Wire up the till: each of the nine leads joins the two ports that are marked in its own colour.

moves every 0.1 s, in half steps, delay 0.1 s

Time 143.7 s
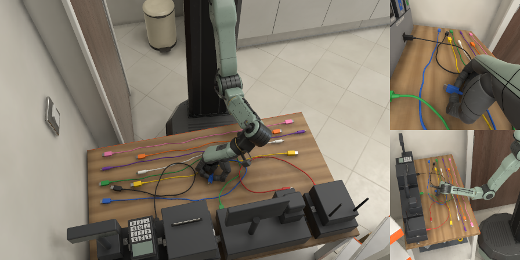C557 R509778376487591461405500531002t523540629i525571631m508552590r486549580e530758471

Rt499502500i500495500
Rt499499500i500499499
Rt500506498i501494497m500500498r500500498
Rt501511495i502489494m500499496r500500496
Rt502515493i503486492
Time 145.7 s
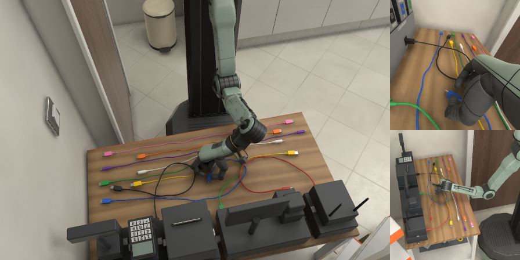C557 R506776376489591461404500527013t523532628i524577630m508552585r486548577e528758472

R488502504t500502500m500501503r500500502
R488502502t500502500
R490502502r500500501
R492504502
R496502502
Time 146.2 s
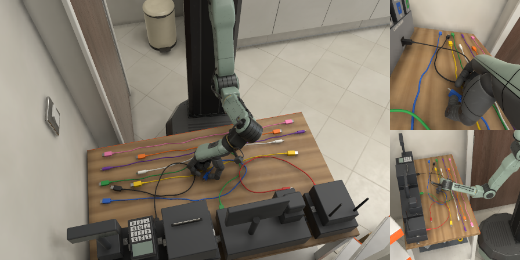C557 R503776377489591461404500527012t522534629i524578630m508553589r486548579e527759473

R498498502m500500501
R500494500
R502494500
R506496500
R510500500
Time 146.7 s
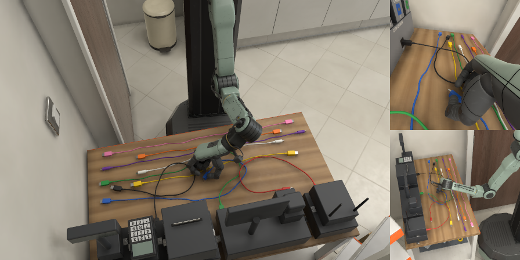C557 R502776377489591461404500527011t523535629i524578630m508553590r486548579e527759473

hold
hold
hold
R506502504500510500500t500503500i500497500
R512506508500518500500t500501500i500499500
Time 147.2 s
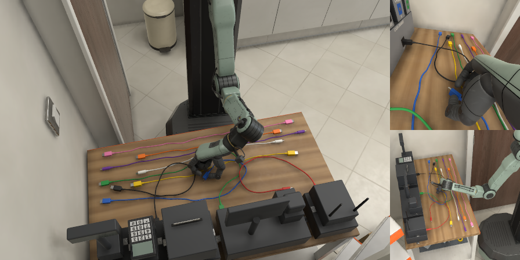C557 R504776377489591461404500528011t523535629i524578630m508553590r486548579e527759473

R510508506500512500500t500503499i500497499m500500498r500500499
R502510502t500501500i500498500m499500500r500500501
Rt500500499i500499500r501500500
Rt500503499i501496499m500500498r500500498
Rt499501500i500498500m500500501r500501500
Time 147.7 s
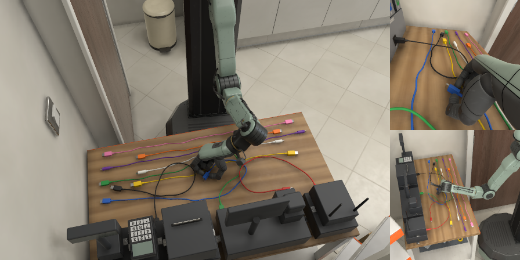C557 R505778378486591462406500535007t523537628i524575630m507553589r487548580e528758472

Rt499503501i500496501m500500501r500500501
Rt500503501i500496501
Ri500495500
Rt501503500i501495500
Rt500500499i500499499
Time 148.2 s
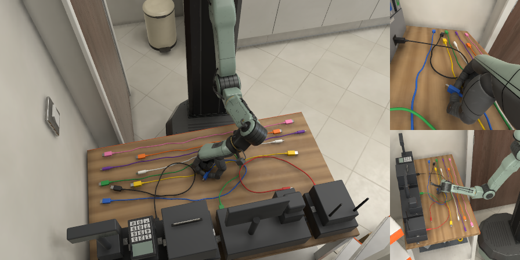C557 R505778378486591462406500535001t522541629i524569631m508552589r487548580e528758472

Rt501503498i501497498m500500498r500500498
Rt501507496i501494496m500500496r500500496
Rt501508496i501493496
Rm500500496r500500496
Rt501508497i501493497m500500496r500500497
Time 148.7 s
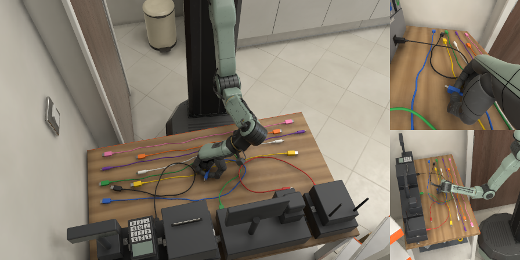C557 R505778378486591462406500535000t522542628i525567630m508553586r487548576e528758472

Rm500500496r500500497
Rm500500496r500501497
Rt502508497m500500496r500501497
R502500498
R508494494498492498500m500500497r500501497
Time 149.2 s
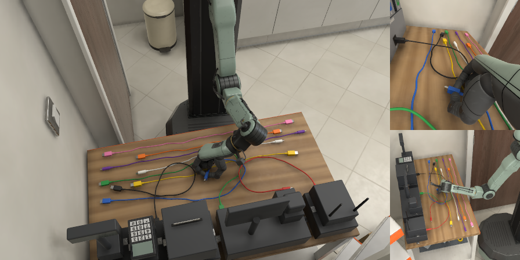C557 R505778378486591462406500535000t522543628i525567630m508553579r487549571e528758472

R514490491498482494500
R516492489498476492500m500501498r500501498
R516496487498474492500r500501498
R518500487498472492500
R518502487500474490500
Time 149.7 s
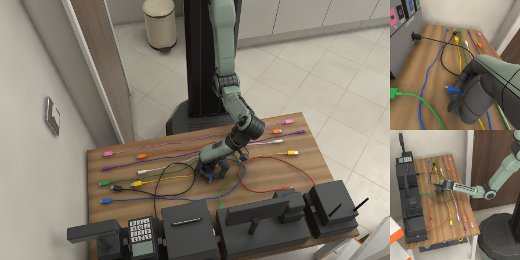C557 R509776375499591459402506517000t522543628i525567630m508554576r487551568e528759474

R516504489500478492500
R514506491498482494500t502506497i501494497
R508506494498488496500t500502499i500498499
R500500498t500499500i500501500
R498492500500500506500
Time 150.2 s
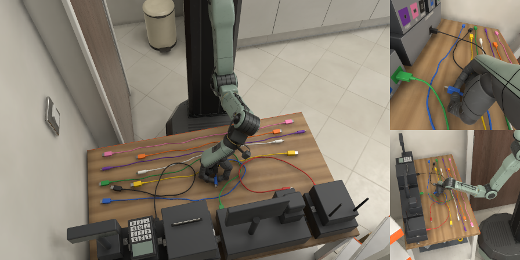C557 R513777373511591459401512500000t521542628i525567630m508554576r487551567e526761477

R500488500501500514500t500499500i500501500
R500480500501500516500t500499500i500501500
R498476502501500514500t500497500i499503500
R498484500t501493500i499508499m500499504r500499504
R498494500500502504500i499508500m500499508r500497507
